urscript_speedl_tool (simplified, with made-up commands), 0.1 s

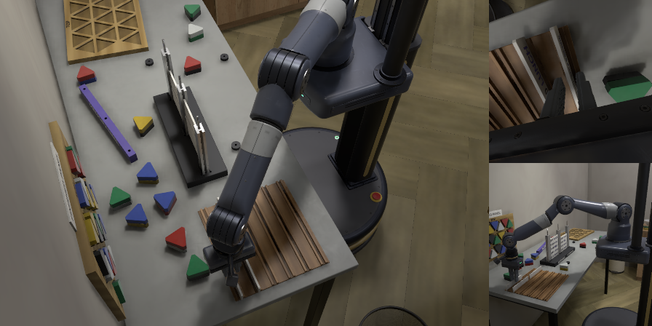R -42 1128 478, 1 100 0, -92 1 -39, 19. Base. Camera 1167, -1 82 57, 100 1 0

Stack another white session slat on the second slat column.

speedl(in_tool([0.001, 0.002, 0.011, 0.00, 0.00, 0.00]), a=5)
rq_move(212)
set_base([0.000, 0.000, 0.00])
